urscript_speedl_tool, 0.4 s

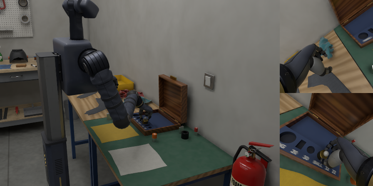R 48 724 1636, -2 100 7, 91 -1 42, 19, tips 17 23 124, 18 70 125, 6 45 62, -10 43 56, -22 42 51. L -204 600 1922, 0 100 0, -88 0 -48, 26, tips 15 -19 124, 15 -75 125, 6 -44 74, -10 -40 66, -21 -39 60. Camera 1607, 0 31 95, 100 -1 0

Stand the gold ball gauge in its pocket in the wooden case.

speedl(in_tool([0.005, -0.001, 0.029, 0.00, -0.11, -0.01]), a=5) # right
rq_move(245) # right
set_thumb([0.000, 0.000, 0.000]) # right
set_index([0.000, 0.000, 0.000]) # right
set_middle([0.000, 0.000, 0.000]) # right
set_ring([0.000, 0.000, 0.000]) # right
set_little([0.000, 0.000, 0.000]) # right
speedl(in_tool([0.000, 0.000, 0.000, 0.00, 0.00, 0.00]), a=5) # left
rq_move(188) # left
set_thumb([0.000, 0.000, 0.000]) # left
set_index([0.000, 0.000, 0.000]) # left
set_middle([0.000, 0.000, 0.000]) # left
set_ring([0.000, 0.000, 0.000]) # left
set_little([0.000, 0.000, 0.000]) # left
